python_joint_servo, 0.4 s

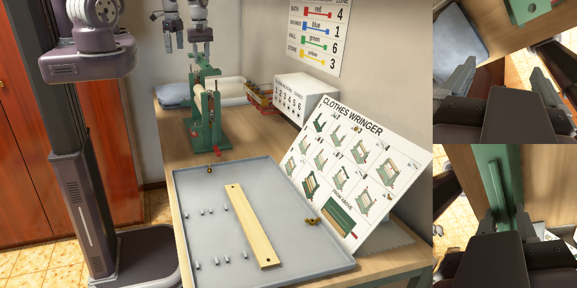R joints -42 33 26 79 -1 42 -48, 398 107 329, 0 -1 -100, 100 1 0, 36. L joints 24 8 27 124 0 20 -59, 309 301 350, 0 0 -100, -57 -82 0, 94. Torso joints 944. Base. Camera 196 -1105 592, 18 86 -47, 98 -22 -3
right.servo_j([-0.726, 0.577, 0.461, 1.372, -0.014, 0.732, -0.840])
right.gripper.move(0.036)
left.servo_j([0.424, 0.143, 0.468, 2.170, 0.002, 0.356, -1.027])
left.gripper.move(0.094)
torso.move(0.944)
base.move(0.000, 0.000, 0.000)

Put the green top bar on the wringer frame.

right.servo_j([-0.728, 0.591, 0.481, 1.379, -0.015, 0.691, -0.830])
right.gripper.move(0.026)
left.servo_j([0.424, 0.141, 0.469, 2.172, 0.002, 0.354, -1.026])
